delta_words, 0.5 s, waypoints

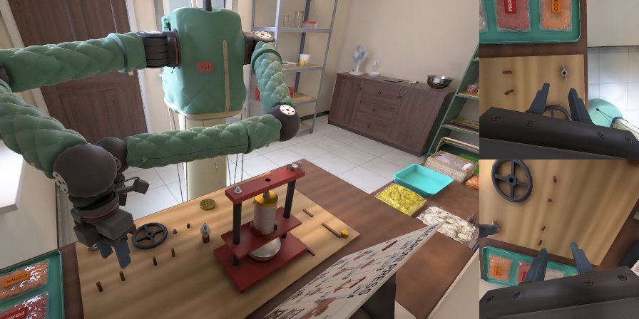R -246 424 339, 1 100 0, 90 -1 -43, 43. L -348 473 474, -28 96 -9, -33 0 95, 37. Base. Camera 571, 1 49 87, 100 -3 0

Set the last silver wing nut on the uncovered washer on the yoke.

R right 0 L left 41 down 38 near 2 ccw 2 tipleft 1 B500500500
